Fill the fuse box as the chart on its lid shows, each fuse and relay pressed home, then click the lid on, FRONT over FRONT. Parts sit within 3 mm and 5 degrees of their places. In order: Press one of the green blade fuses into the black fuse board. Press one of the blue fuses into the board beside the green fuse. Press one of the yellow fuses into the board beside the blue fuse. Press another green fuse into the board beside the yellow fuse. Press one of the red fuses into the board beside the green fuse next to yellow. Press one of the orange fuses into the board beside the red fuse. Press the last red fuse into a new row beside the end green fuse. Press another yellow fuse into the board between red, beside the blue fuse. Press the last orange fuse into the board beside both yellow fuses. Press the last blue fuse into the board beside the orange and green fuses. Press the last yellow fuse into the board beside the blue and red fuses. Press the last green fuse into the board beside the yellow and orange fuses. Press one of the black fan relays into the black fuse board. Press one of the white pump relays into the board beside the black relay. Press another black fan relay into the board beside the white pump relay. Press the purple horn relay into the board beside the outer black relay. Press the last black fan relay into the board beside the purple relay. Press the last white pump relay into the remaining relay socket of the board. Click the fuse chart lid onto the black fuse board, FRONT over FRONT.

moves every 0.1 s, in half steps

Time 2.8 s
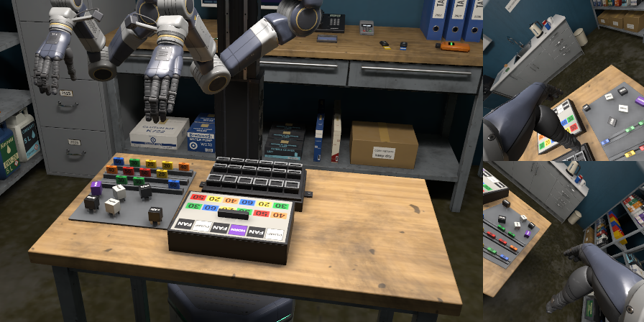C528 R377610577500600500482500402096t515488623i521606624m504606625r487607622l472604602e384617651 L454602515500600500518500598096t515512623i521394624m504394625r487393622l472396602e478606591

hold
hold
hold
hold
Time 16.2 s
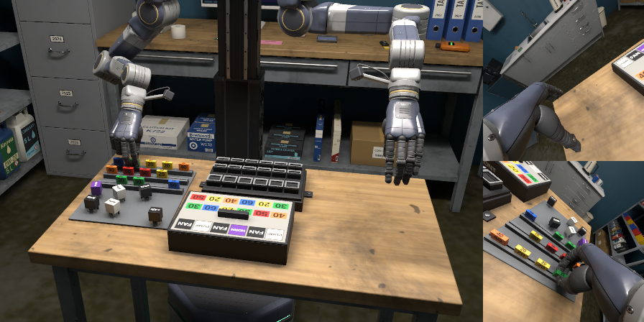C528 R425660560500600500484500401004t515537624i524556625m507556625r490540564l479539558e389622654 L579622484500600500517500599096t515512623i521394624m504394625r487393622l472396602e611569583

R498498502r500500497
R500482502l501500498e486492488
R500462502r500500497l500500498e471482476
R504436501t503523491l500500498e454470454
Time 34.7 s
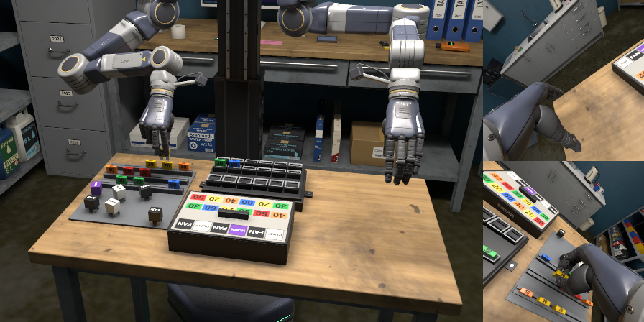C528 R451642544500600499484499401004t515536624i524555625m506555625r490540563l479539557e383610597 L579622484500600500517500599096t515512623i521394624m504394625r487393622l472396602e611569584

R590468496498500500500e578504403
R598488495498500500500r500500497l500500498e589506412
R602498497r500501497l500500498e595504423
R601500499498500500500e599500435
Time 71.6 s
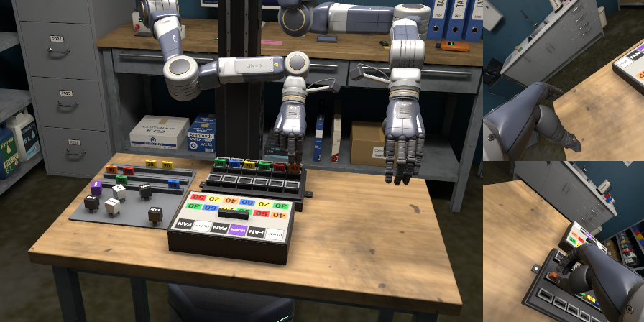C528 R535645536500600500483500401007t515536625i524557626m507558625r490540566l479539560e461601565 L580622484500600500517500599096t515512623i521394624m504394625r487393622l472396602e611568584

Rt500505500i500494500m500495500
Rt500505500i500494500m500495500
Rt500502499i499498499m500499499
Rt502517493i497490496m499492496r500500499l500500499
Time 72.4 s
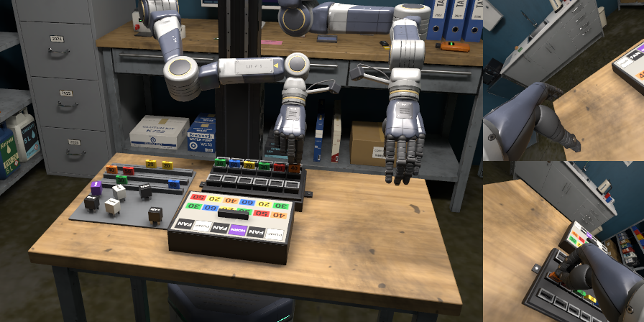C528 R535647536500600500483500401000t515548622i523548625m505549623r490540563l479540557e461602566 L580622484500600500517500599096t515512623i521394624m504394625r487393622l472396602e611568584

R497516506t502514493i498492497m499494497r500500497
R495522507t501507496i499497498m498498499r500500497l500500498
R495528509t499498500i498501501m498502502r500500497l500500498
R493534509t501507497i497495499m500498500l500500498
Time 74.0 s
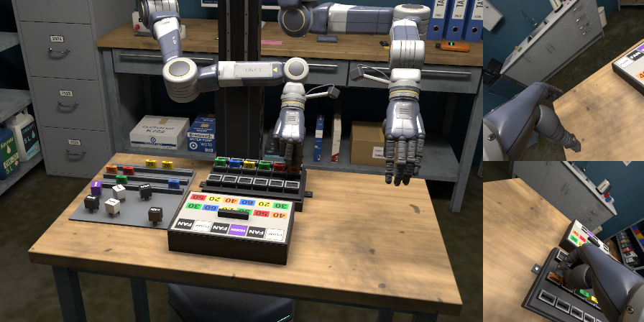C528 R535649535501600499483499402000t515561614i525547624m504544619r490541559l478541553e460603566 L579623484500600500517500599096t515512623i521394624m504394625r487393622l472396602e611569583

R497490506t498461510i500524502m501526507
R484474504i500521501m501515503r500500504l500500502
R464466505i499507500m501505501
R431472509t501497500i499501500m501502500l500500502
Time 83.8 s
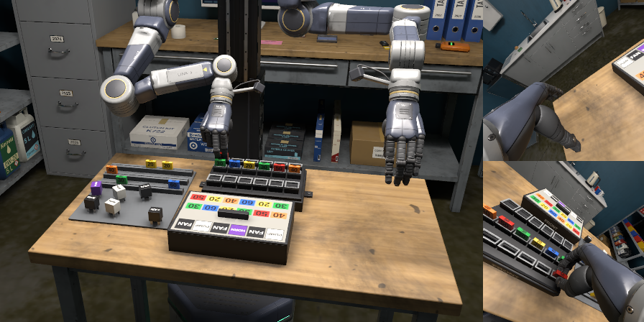C528 R488652555501600496481496402007t515534624i524556626m507556625r490543556l478541551e416618576 L579623483500600500517500599096t515512623i521394624m504394625r487393622l472396602e611569583

R490458503t500494500i500509500m500508500r500499502l500499501e498484488
R458454505500498500500t500487501i500514500m500513501r500500504l501498505e466480498
R424460506502498500500t500490501r500499505l501499504e428482519
R402476507502498500500r500497505l501498504e401482543
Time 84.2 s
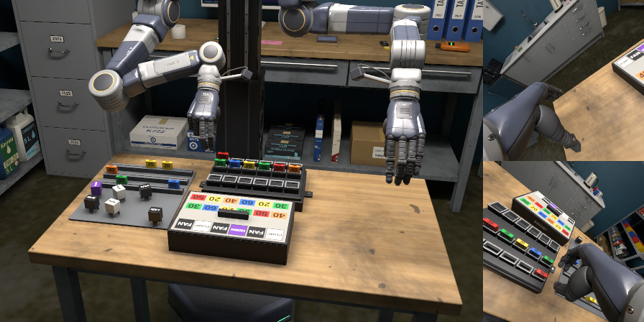C528 R479643555501600496482497402030t515524624i524569625m507568625r490543560l478540554e408615577 L580622484499600500517500599096t515512623i521394624m504394625r487393622l472396602e611569584

R394494508502498502500r500497504l501499504e389478563
R394506508502498502500m499501500r500498503e389472581
R402514507502498502500r500500502l500501503e397468590
R420524506502498502500r500500502l500500501e420470585
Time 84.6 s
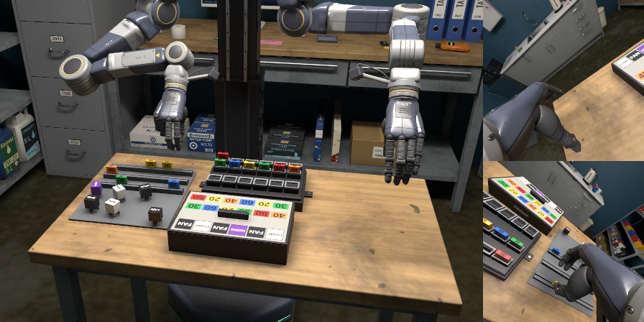C528 R455645556500600498484498401033t515522624i524571625m506571626r490540564l479539559e384609593 L579622484500600500517500599096t515512623i521394624m504394625r487393622l472396602e611569584

R442530505l500500501e446476567
R466526502502500500500
R484520502
R494516501
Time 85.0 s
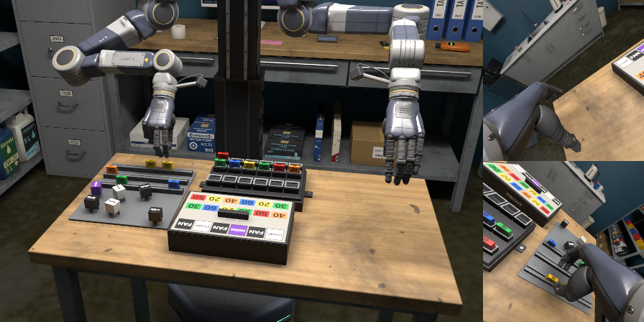C528 R448650557500600499484499401033t515522624i524571625m506571626r490540565l479539559e376605604 L579622484500600500517500599096t515512623i521394624m504394625r487393622l472396602e611569584

R498512500
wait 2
R498500502
hold
Rt500503501i500496500m500495500
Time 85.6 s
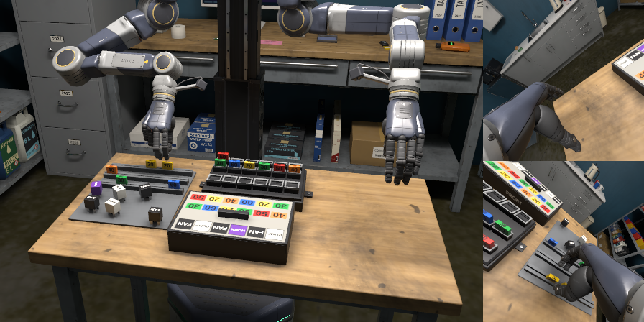C528 R448651556500600499484499401033t515522624i524571625m506571626r490540565l479539559e376606605 L579622484500600500517500599096t515512623i521394624m504394625r487393622l472396602e611569584

R500508502t500504501i500495500m500494500
R500518502500498502500t500504500i500495500m500494500
R499524504t500506500i500495500m500494500
R499526504502500500500t500506500i500495500m500494500
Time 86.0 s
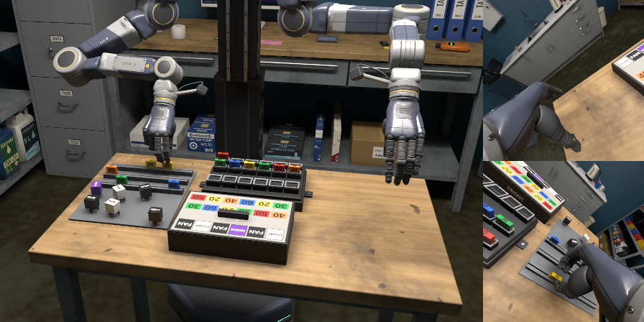C528 R448655557499600500485499401022t515527625i524565625m506564626r490540565l479539559e377606605 L579622484500600500517500599096t515512623i521394624m504394625r487393622l472396602e611569584

R498526502t500505500i500495500m500494500
R500522502t500505500i500495500m500494500
R500516502t500505500i500495500m500494500
R498508502t500505500i500495500m500494500
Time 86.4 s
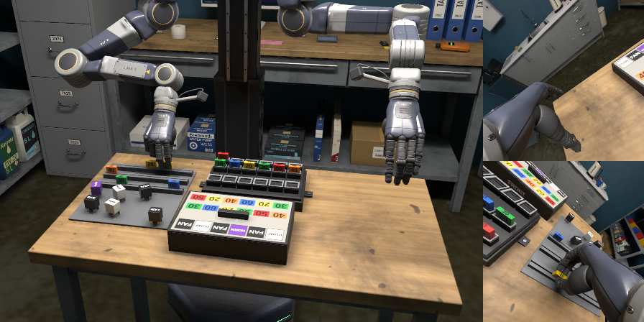C528 R449660556500600500484500401009t515533625i524559626m506556626r490540565l479539559e377608606 L579622484500600500517500599096t515512623i521394624m504394625r487393622l472396602e611569584

R498504502t500506500i500494500m500494500
Rt500501500i500494500m500499499
Rt500506498i499498499m500496498
Rt501516494i498495497m500492495r500501498l500501498
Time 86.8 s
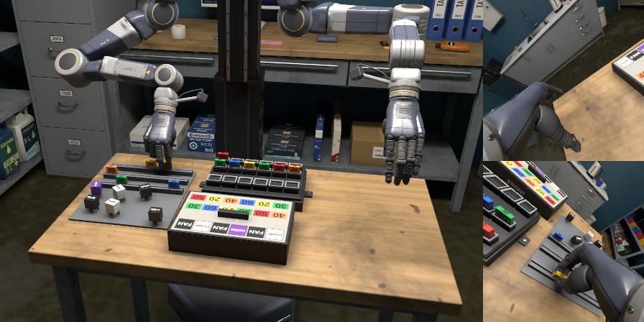C528 R448660556500600500484500401005t515534625i524555626m506555626r490540565l479539559e377608606 L579622484500600500517500599096t515512623i521394624m504394625r487393622l472396602e611569584

Rt502524491i497492496m499488494r500500497l501500497
Rt503525490i498489495m499487493l501500497
Rr500500497l501501498
R498496502r500500497l501500498
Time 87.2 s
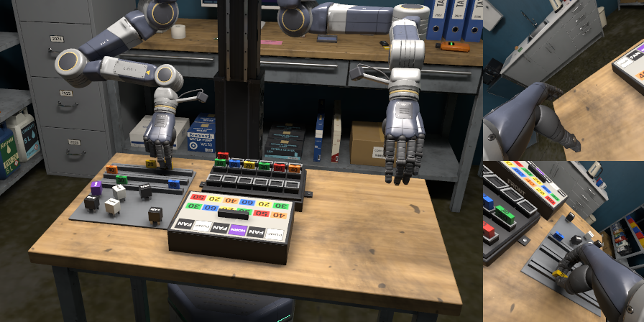C528 R448660557500600500484500401003t516536625i525555625m508554626r490540562l479540556e377608606 L579622484500600500517500599096t515512623i521394624m504394625r487393622l472396602e611569584

R498478502i497490496m497487493l500500498e499490492
R500456502r500500497l500500498e498486486
R506430501e505490475
R516414502498500500500r500501497l500501498e517496458
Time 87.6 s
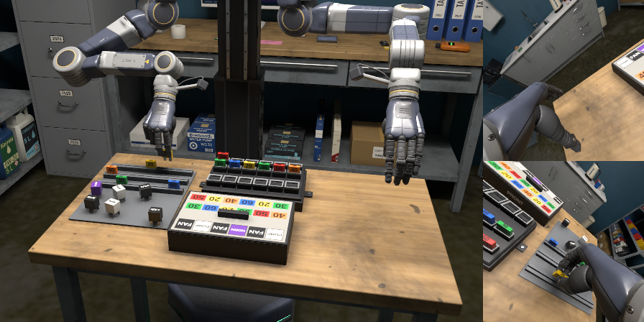C528 R449648556500600500484500401003t515536624i523555625m505554626r491540559l479540554e377606603 L579622484500600500517500599096t515512623i521394624m504394625r487393622l472396602e611569584

R544424498e547510425
R572444497498500502500e580522399
R592470496r499501499l500501499e603524394
R602490495498500500500e611520407
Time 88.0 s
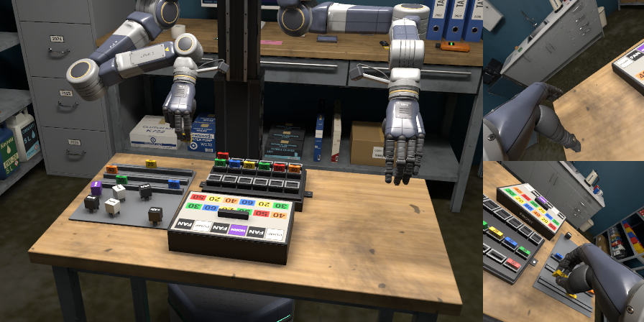C528 R466638555499600499484499401003t515536624i523555625m505554626r490541557l479541552e392609584 L579622484500600500517500599096t515512623i521394624m504394625r487393622l472396602e611569584

R604500495496500501500e613516425
R602500495r500502499l500501499e613508439
R600502497498500498500e607502454
R596508498498500498500e599498467
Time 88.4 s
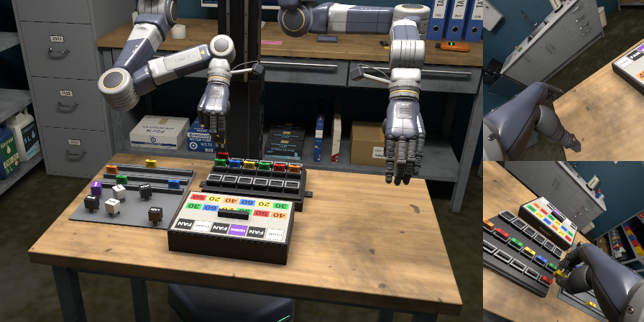C528 R486639554499600498484497401003t515536624i523555625m505554626r490543556l478542551e417611570 L580622484500600500517500599096t515512623i521394624m504394625r487393622l472396602e611569584

R574522497e570502483
R548534498498500500500e542508497
R522530501498500498500e517510504
R504522503e501506506
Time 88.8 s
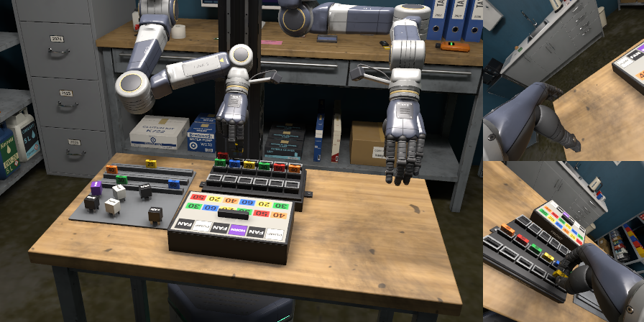C528 R498645553499600496483496401003t515536624i523555625m505554626r490543556l478542551e428612568 L580622484500600500517500599096t515512623i521394624m504394625r487393622l472396602e611569584

R498516502
R498510502t502523491
R498506502
hold
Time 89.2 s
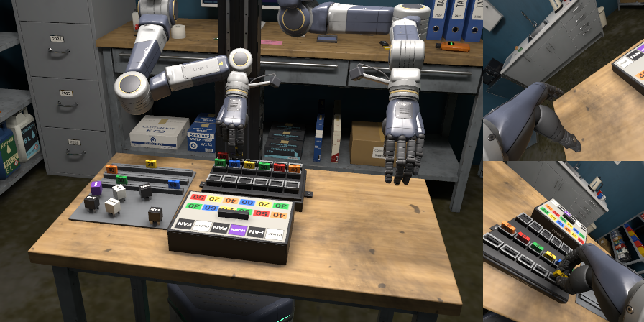C528 R498647553499600496483496401003t515536625i523555625m505554626r490543556l478542551e427613569 L580622484500600500517500599096t515512623i521394624m504394625r487393622l472396602e611569584

hold
hold
R499502504502494500500
R499506504502488502500
R498510502
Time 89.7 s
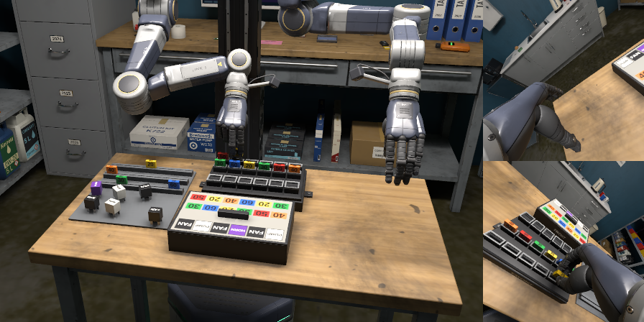C528 R498648553499600497488497401003t515536625i523555625m505554626r490543556l478542551e426613569 L580622484500600500517500599096t515512623i521394624m504394625r487393622l472396602e611569584

R498510500
R498510502
R498506502
R498504502
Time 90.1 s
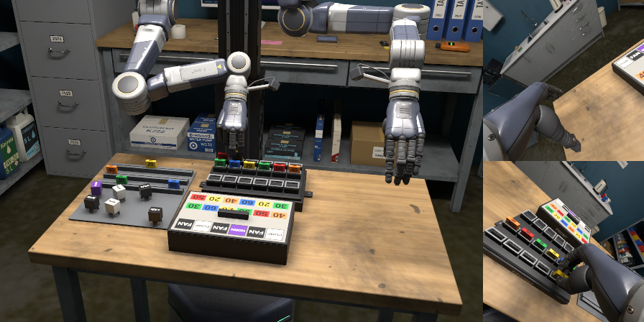C528 R498650553498600497489497401003t515536624i523555625m505554626r490543556l478542551e426614570 L580622484500600500517500599096t515512623i521394624m504394625r487393622l472396602e611569584

hold
hold
R498504502t504537480i496482491m500481489r500500501l500499501
Rt509552462i494472484m499472481
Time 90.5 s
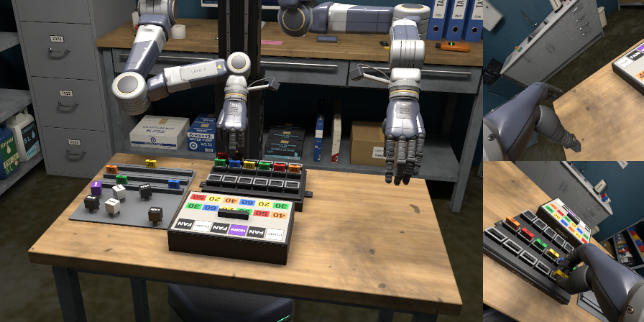C528 R498650553498600497489497401002t515537624i524555625m505554626r490543556l478542551e425614570 L579622484500600500517500599096t515512623i521394624m504394625r487393622l472396602e611569584

R499508504t510554457i493470482m498470478
R497514504t510554457l501500500
R497520506t510553458r500500499
R495526509
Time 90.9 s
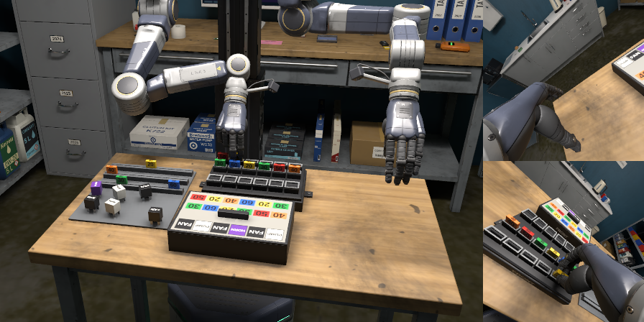C528 R498651553499600496489496401001t515538623i524555625m506554626r490543556l478541552e425614570 L580622484500600500517500599096t515512623i521394624m504394625r487393622l472396602e611569584

R495534509502498500500
R495536509t510553457
R495534511
hold
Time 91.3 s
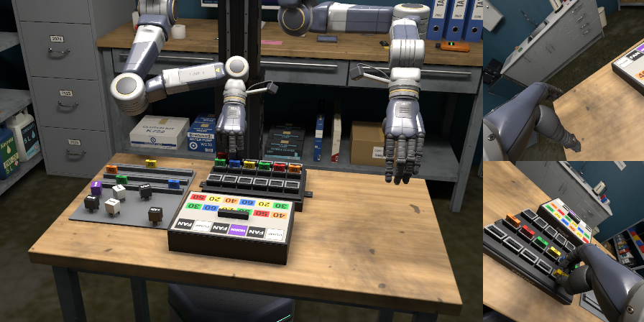C528 R498652553500600495489495401001t516538623i524555625m506554625r490543556l478541551e424615571 L580622484500600500517500599096t515512623i521394624m504394625r487393622l472396602e611569583

hold
R495522509t504532484i496484493m498484491e500502500
R497510506t500501500i500500501m500499500e501498496
R499504504t500498500i501501500m500501500e504498498
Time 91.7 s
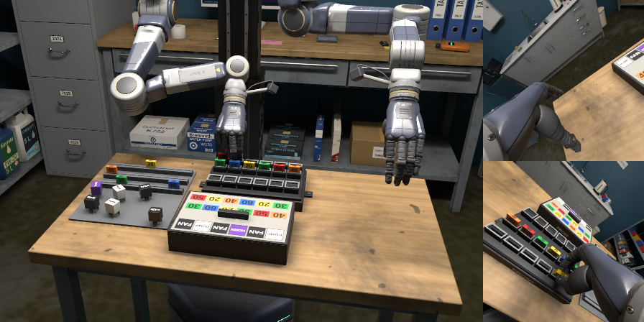C528 R497652553499600497490496401003t516537624i522556626m508554625r490543556l478541551e424615570 L580623484500600500517500599096t515512623i521394624m504394625r487393622l472396602e611569583

R498494502t499498499i501502499m499502500
R498476502t500498499i500503499m500504500
R490456503t499494500i500508500m500508500r500499502l500499502
R458452501500502500500t499486500i500514500m500514500r500498504l500499504
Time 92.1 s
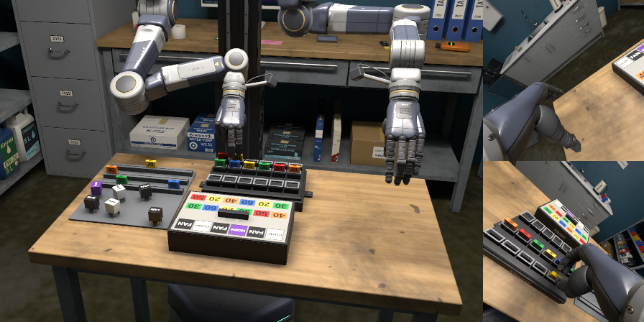C528 R497648553499600497489497401012t516533623i524560625m507559625r490543557l478541552e424613570 L580622484500600500517500599096t515512623i521394624m504394625r487393622l472396602e611569584

R423460500t499489501i500511500r500499503l500499503e431486511
R401476499t500494501r500499506l501499505e405486526
R393492500500502500500e391490544
R391498500502502500500r500499505l501499504e389488561
